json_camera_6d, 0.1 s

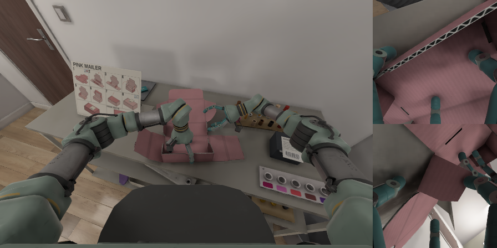R 123 -12 743, -87 34 35, -46 -31 -84, 100, tips 0 -59 147, 50 29 147, -50 29 147. L -11 124 680, 7 72 69, -100 4 5, 117, tips 0 65 147, 64 -35 145, -55 -30 147. Base. Head 0 49. Camera 615, 0 -66 -75
{"right": {"position": [0.123, -0.012, 0.743], "rotation": [0.176, 0.889, -0.423, -0.456, -0.307, -0.835], "gripper": 0.100, "thumb": [0.000, -0.059, 0.147], "index": [0.050, 0.029, 0.147], "middle": [-0.050, 0.029, 0.147]}, "left": {"position": [-0.011, 0.124, 0.680], "rotation": [-0.012, 0.688, -0.726, -0.998, 0.039, 0.054], "gripper": 0.117, "thumb": [0.000, 0.065, 0.147], "index": [0.064, -0.035, 0.145], "middle": [-0.055, -0.030, 0.147]}, "base": [0.000, 0.000, 0.000], "head": [0.003, 0.851]}

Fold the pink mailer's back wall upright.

{"right": {"position": [0.082, -0.013, 0.738], "rotation": [0.173, 0.891, -0.420, -0.440, -0.312, -0.842], "gripper": 0.108, "thumb": [0.000, -0.061, 0.147], "index": [0.053, 0.031, 0.147], "middle": [-0.053, 0.031, 0.147]}, "left": {"position": [-0.013, 0.136, 0.691], "rotation": [-0.002, 0.670, -0.743, -0.998, 0.050, 0.047], "gripper": 0.120, "thumb": [0.000, 0.069, 0.147], "index": [0.057, -0.033, 0.147], "middle": [-0.058, -0.033, 0.147]}, "base": [0.000, 0.000, 0.000], "head": [0.004, 0.851]}
